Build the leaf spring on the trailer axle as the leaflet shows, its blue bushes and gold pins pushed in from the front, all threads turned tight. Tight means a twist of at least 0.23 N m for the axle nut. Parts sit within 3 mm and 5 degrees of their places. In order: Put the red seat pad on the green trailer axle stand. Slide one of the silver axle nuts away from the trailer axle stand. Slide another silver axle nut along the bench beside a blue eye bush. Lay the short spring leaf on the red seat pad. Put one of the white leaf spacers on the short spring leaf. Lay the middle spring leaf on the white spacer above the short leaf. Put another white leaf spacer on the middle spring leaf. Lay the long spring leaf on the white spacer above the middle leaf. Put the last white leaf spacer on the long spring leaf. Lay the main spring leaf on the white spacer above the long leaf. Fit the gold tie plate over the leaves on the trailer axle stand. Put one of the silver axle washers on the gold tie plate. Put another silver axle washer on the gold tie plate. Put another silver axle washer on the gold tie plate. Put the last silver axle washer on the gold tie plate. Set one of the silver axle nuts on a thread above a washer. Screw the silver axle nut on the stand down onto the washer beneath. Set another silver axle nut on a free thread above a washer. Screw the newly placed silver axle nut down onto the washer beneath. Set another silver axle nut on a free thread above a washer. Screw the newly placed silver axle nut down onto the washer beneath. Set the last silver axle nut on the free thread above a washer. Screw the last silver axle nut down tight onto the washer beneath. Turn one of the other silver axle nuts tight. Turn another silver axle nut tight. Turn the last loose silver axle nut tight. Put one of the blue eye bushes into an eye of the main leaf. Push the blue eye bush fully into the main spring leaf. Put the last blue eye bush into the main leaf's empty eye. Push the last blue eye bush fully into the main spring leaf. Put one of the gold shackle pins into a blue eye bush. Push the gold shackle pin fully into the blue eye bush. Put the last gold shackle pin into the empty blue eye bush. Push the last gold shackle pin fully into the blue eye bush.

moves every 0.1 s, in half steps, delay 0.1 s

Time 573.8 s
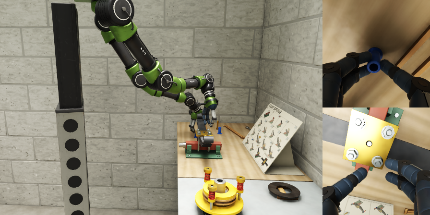C513 R568606600499600503466496594027t500477646i512522647m488521647e497540558 L560639664500600500589500545010t500513645i512485647m488486646e467548637

hold
Lt500492497
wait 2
R492494503511504505500t500494500i500505500m500506500 L499484497
R484490505524512514500 L497468496
R470482512550524529500i500505500 L488436492495498502500
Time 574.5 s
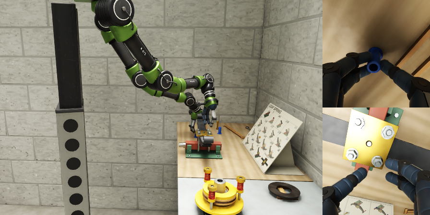C513 R568605601498600504466495594029t500477646i512522647m488522647e497540558 L560639664500600500589500545010t500513645i512485646m488487647e467548636

R458476517571532542500 L476408486487496503500
R449470522589540551500 L453384474476492508500
R443466525596544554500 L430374461462488513500t500491497i500509497m500509497
R440466526599546556500 L413372450450484515500t500490496
R438468530600546559500 L405370444442480518500t500488495i500510496m500510496
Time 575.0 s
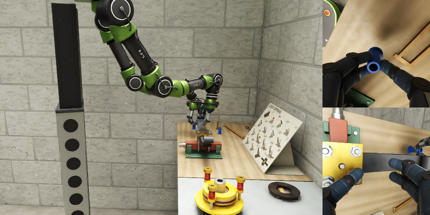C513 R559601606479582553495445584038t500472646i512527647m488527647e496546546 L554620661497599489587508548010t500513645i512485646m488487647e457553635

R437470531602544560500 L404370441431478522500
R438470534602546560500 L411372440422474526500i500510496
R438472534601546557500 L434384440409470531500
R441474533594544553500 L461402443399468532500
R452480525576536545500 L499434453394466534500
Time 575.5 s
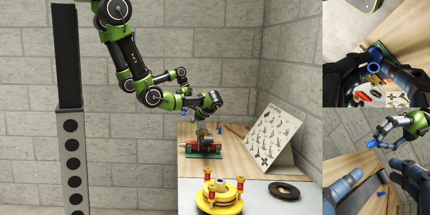C513 R546593614482516597545414523039t500472646i512527647m488527647e485554532 L536594647490581442575545549009t500513645i512485646m488487646e450556637

R466486519556526532500 L529464463396468533500
R479492510531516518500 L541488476417472528500
L538498486441480520500
R496498498505502503500 L522500491468488511500
R497498496 Lt500492497i500507497m500507497
